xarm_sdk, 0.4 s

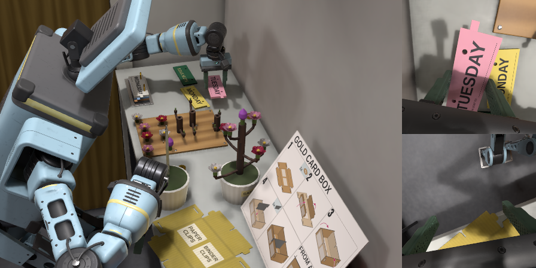R 290 -296 79, -20 0 -98, 0 100 0, 110. L 555 462 64, 1 0 -100, -100 -9 -1, 57. Base. Camera 390 -1347 1183, 5 80 -60, 100 -6 0
right.set_servo_cartesian([289.6, -296.2, 78.9, 180.0, -11.6, 179.8])
right.set_gripper_position(850)
left.set_servo_cartesian([554.6, 461.7, 63.6, -179.4, 0.0, -84.8])
left.set_gripper_position(442)
base.move(0.0, 0.0, 0.0)

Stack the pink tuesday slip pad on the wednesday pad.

right.set_servo_cartesian([289.4, -296.2, 78.9, 180.0, -11.6, 179.8])
left.set_servo_cartesian([467.7, 480.4, 90.4, -179.8, 0.0, -83.2])
left.set_gripper_position(397)
